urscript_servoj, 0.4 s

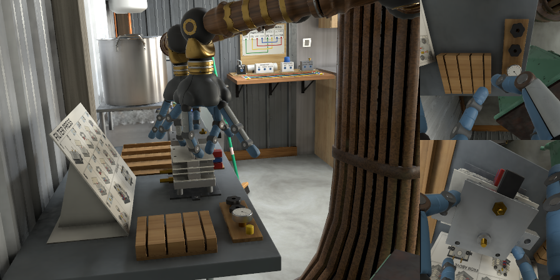R joints 36 75 -90 109 78 -94 24, 616 -77 166, -3 2 -100, 67 74 0, 124, tips 0 -74 179, 124 0 174, 0 69 179, -123 0 175. L joints 43 93 -99 100 91 -80 82, 701 195 198, 0 0 -100, -91 -42 0, 14, tips 0 16 179, 146 0 158, 1 -17 179, -140 0 163. Torso joints 459. Base. Camera 1141 1104 484, -43 -86 -25, -89 46 -4
servoj([0.6338, 1.3162, -1.5632, 1.9068, 1.3648, -1.6459, 0.4262]) # right
rq_move(94) # right
set_thumb([0.000, -0.074, 0.179]) # right
set_index([0.124, 0.000, 0.174]) # right
set_middle([0.000, 0.069, 0.179]) # right
set_ring([-0.123, 0.000, 0.175]) # right
servoj([0.7471, 1.6195, -1.7313, 1.7480, 1.5849, -1.3975, 1.4315]) # left
rq_move(237) # left
set_thumb([0.000, 0.016, 0.179]) # left
set_index([0.146, 0.000, 0.158]) # left
set_middle([0.001, -0.017, 0.179]) # left
set_ring([-0.140, 0.000, 0.163]) # left
set_torso([0.459])
set_base([0.000, 0.000, 0.0000])

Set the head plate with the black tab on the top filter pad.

servoj([0.6350, 1.3051, -1.5722, 1.9041, 1.3513, -1.6402, 0.4238]) # right
rq_move(113) # right
set_thumb([0.000, -0.048, 0.175]) # right
set_index([0.129, 0.000, 0.171]) # right
set_middle([0.001, 0.032, 0.170]) # right
set_ring([-0.129, 0.000, 0.171]) # right
set_index([0.146, 0.000, 0.157]) # left
set_ring([-0.146, 0.000, 0.157]) # left
